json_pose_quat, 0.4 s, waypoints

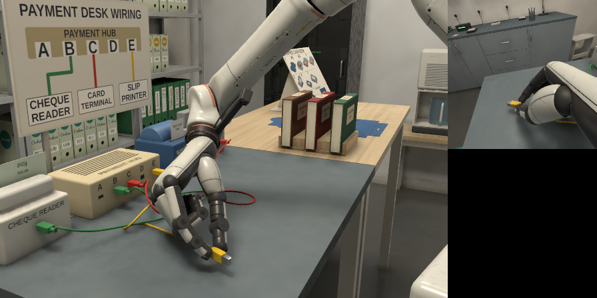R 449 281 898, -66 10 -74, 14 99 1, 0, tips 23 63 176, 22 90 178, 10 63 91, -14 59 81, -31 59 73. Base. Camera 21 728 1223, 65 -71 -27, -74 -68 0
{"arm": {"position": [0.449, 0.281, 0.898], "rotation": [0.356, -0.065, -0.932, -0.028], "gripper": 0.000, "thumb": [0.023, 0.063, 0.176], "index": [0.022, 0.090, 0.178], "middle": [0.010, 0.063, 0.091], "ring": [-0.014, 0.059, 0.081], "little": [-0.031, 0.059, 0.073]}, "base": [0.000, 0.000, 0.000]}

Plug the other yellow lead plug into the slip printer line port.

{"arm": {"position": [0.474, 0.254, 0.918], "rotation": [0.432, -0.151, -0.888, -0.038], "thumb": [0.023, 0.072, 0.173], "index": [0.023, 0.081, 0.176], "middle": [0.010, 0.064, 0.089], "ring": [-0.015, 0.061, 0.079], "little": [-0.030, 0.059, 0.072]}}
